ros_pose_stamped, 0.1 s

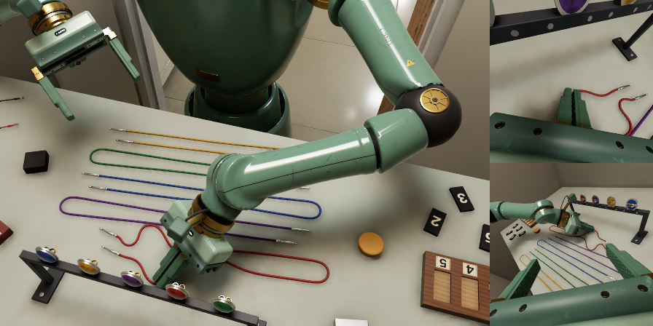R 463 -26 190, 41 80 -45, 85 -51 -13, 110. L 644 159 17, 62 -36 -70, -50 -86 0, 2. Camera 843 385 699, -54 -23 -81, -39 92 0
right_pose: {position: {x: 0.4625, y: -0.0259, z: 0.1903}, orientation: {x: -0.755, y: -0.392, z: -0.428, w: 0.307}}
right_gripper: {position: 0.1100}
left_pose: {position: {x: 0.6442, y: 0.1593, z: 0.0171}, orientation: {x: 0.890, y: -0.240, z: 0.375, w: 0.103}}
left_gripper: {position: 0.0024}

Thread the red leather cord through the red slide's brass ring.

right_pose: {position: {x: 0.4625, y: -0.0258, z: 0.1904}, orientation: {x: -0.754, y: -0.392, z: -0.428, w: 0.307}}
left_pose: {position: {x: 0.6394, y: 0.1593, z: 0.0354}, orientation: {x: 0.889, y: -0.240, z: 0.376, w: 0.103}}
left_gripper: {position: 0.0001}
